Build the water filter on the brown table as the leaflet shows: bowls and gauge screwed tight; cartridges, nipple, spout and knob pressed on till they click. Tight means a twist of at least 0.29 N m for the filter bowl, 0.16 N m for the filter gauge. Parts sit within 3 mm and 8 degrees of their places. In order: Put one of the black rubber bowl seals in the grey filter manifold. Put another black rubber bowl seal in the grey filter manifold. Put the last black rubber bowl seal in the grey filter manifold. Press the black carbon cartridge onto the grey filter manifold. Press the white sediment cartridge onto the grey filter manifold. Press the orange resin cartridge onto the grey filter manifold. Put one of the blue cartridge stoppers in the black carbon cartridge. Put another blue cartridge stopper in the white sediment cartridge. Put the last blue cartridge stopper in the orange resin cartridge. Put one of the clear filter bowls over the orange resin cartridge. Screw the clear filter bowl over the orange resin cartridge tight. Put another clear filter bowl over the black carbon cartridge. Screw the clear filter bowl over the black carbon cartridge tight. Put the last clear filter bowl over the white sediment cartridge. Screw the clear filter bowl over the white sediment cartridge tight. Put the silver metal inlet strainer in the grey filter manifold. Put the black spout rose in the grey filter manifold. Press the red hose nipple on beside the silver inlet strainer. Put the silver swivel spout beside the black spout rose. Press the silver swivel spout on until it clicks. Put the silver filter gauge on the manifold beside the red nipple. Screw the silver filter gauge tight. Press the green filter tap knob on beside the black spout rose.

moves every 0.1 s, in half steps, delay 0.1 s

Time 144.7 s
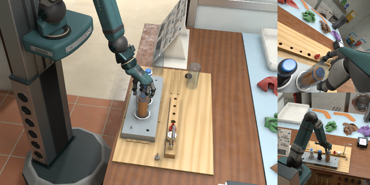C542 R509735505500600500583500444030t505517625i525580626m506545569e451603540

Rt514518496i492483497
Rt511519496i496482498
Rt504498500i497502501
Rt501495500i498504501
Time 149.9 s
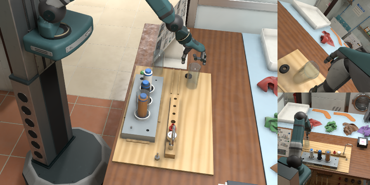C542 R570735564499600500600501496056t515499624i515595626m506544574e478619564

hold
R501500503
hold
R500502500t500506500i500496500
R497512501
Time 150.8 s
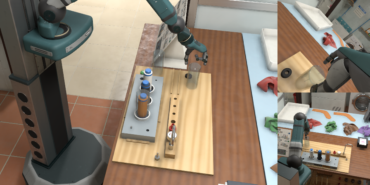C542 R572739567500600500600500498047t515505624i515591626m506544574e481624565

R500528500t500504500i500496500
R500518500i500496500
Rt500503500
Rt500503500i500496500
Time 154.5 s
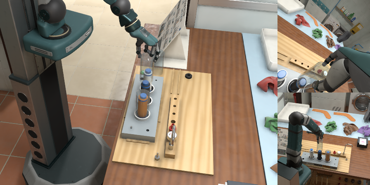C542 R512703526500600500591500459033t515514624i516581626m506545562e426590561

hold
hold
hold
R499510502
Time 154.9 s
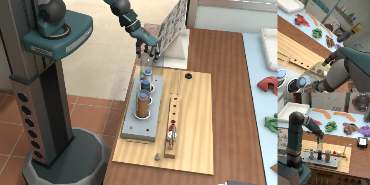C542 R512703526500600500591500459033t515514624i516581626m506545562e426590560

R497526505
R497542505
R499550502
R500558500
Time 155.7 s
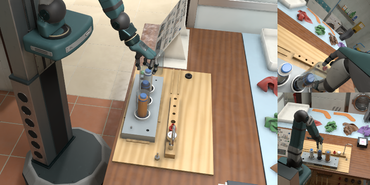C542 R512721526500600500591500459033t515515624i516581626m506545562e440594554

R498548499
R500536500
R500526500
R500514500
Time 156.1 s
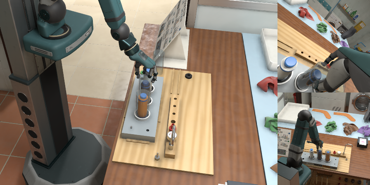C542 R512732526500600500591500459033t515515624i516581626m506545562e451600550

hold
hold
Rt501509499i501491499m500500501
Rt500496500i500504500m500500502
Rt497495500i502504500m500500503
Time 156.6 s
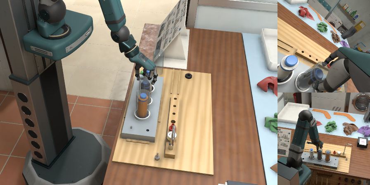C542 R512733526500600500591500459033t515515624i516581626m506545562e451600549

Rt490497500i509502500
Rt482502500i517497500m500500503
Rt480508499i520493500
Rt486510499i515491500
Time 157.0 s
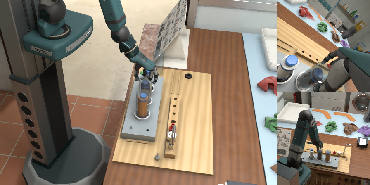C542 R512733526500600500591500459038t505511624i525584626m506545566e451600549

Rt496512500i504489499m500500501
Rt506516501i495484498
Rt511518501i491483497m500499501
Rt514514501i491486498
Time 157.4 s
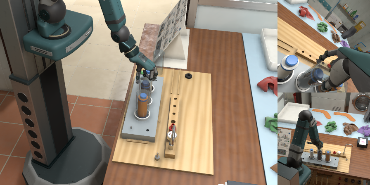C542 R512733526500600500591500459023t493521624i538573625m506545567e451600549

Rt514513501i490487498m500500501
Rt515512500i489487498
Rt516513499i489487497
Rt517514498i489486497
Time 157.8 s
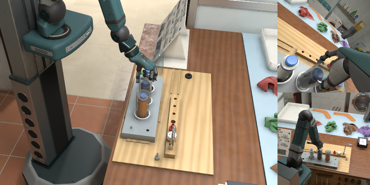C542 R512733526500600500591500459025t497519625i534575626m506544568e451600549

Rt517515497i488486497
Rt516517496i489484497
Rt515518496i491483497
R498498499500502500500i494482497
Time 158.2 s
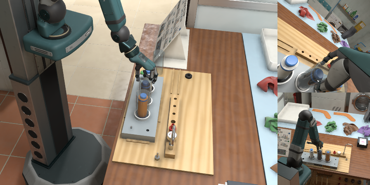C542 R512733526500600500591500459032t510515625i521580626m506544569e451600549

Rt504500500i495501500
R499498502t501496500i498504500
R499498502500500500500t499496500i500505500
Rt493497500i507503500m500500501
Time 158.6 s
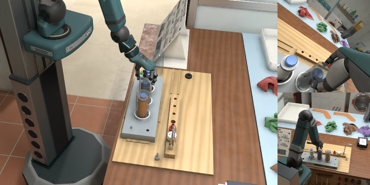C542 R512733526500600500591500459036t518513625i513583626m506544569e451600549

Rt483501500i516499500
Rt477506500i523493500
Rt479509499i520491500
Rt490511499i509489500
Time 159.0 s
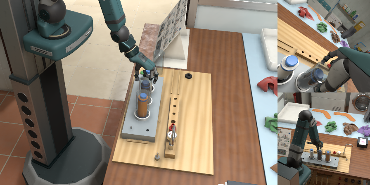C542 R512733527500600500591500459037t502512625i528583626m506544569e451600549

Rt502515501i498486499
Rt510518501i491483497
Rt515514501i491486497
hold
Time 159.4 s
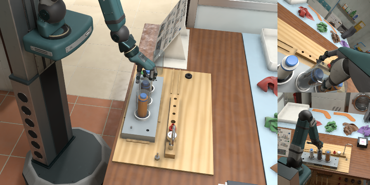C542 R512733527500600500591500459023t493521624i537573626m506544570e451600549

Rt516513500i491487497
Rt515513499i490487497
R500500500t516514498i488487497
Rt517514498i488486497
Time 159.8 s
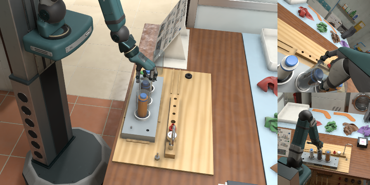C542 R512733526500600500591500459026t499519625i533576626m506544570e451600549

Rt517516497i489485497
Rt515518496i490484497
Rt513519496i493482497
Rt506500500i494500500
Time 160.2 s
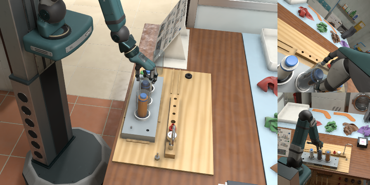C542 R512733526500600500591500459033t514515625i517581626m506544570e451600549

Rt502497500i497503500
Rt501495499i499504500
Rt497497499i504503500
Rt488499500i512500500
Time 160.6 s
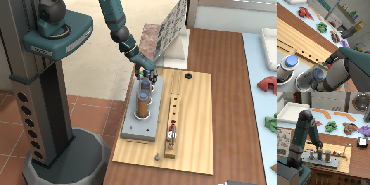C542 R512733527500600500591500459037t517512625i513584626m506544570e451600549

Rt479504500i520496500
Rt478508500i522492500
Rt485510499i514491500
Rt497514500i503488499
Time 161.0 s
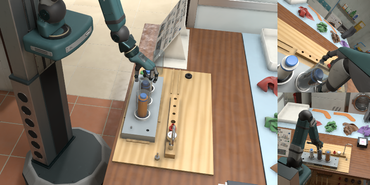C542 R512733526500600500591500459035t498513624i532581626m506544570e451600549

Rt508518501i494483498
Rt511519500i491482497
Rt514514501i491486498
Rt514513500i490487497
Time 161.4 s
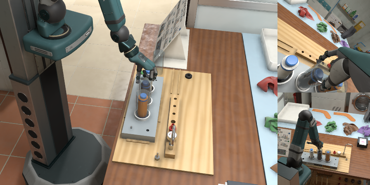C542 R512733526500600500591500459022t494522624i537573626m506544570e451600549

Rt516512500i489487497
Rt516513499i488487497
Rt517514498i489486497
Rt517515497i489485497
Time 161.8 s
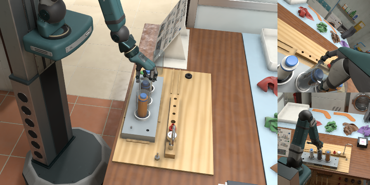C542 R512733527501600500591500459028t500518625i531576626m506544570e451600549

Rt516517496i490484497
Rt514518496i491483497
Rt511519496
Rt504499500i496502500
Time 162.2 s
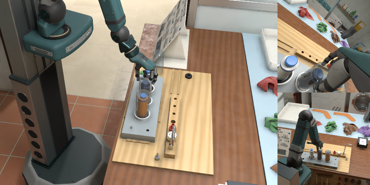C542 R512733526501600500591499459033t514514625i517580626m506544570e451600549

Rt501496500i498505500
Rt499496500i501504500
R500500500t491497500i508502500
Rt482501500i518498500
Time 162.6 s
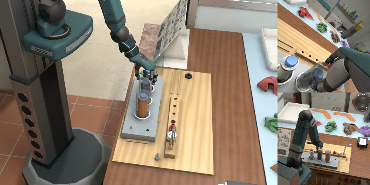C542 R512733527500600500591500459038t517512625i513585626m506544570e451600549

Rt476507499i522493500
Rt481510499i518491500
Rt493512500i507489500
Rt505516501i497485499
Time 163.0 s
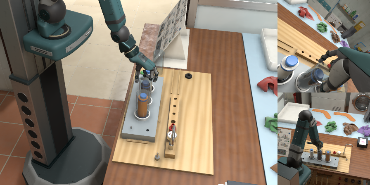C542 R512733527500600500591500459032t494515624i536579626m506544570e451600549

Rt511519501i491482497
Rt514515501i491486497
Rt515514501i491486497
Rt516513500i490487497
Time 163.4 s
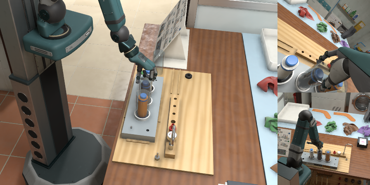C542 R512733527500600500591500459023t494521624i537573626m506544570e451600549

Rt515513499i489487497
Rt516514498i488487497
Rt516515497i488486497
R498500499t517516497i490485497
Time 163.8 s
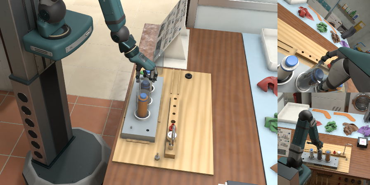C542 R512733527501600500591500459029t502517625i529577626m506544570e451600549

Rt515518496i491483497
Rt513519496i494482497
Rt505500500i494501500
Rt502497500i497503500
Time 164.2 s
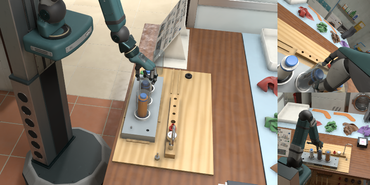C542 R512733526501600500591499459033t516515625i515581626m506544570e452600549

Rt500496500i499504500
Rt495497500i505503500
Rt486500500i514500500
Rt478505500i522495500
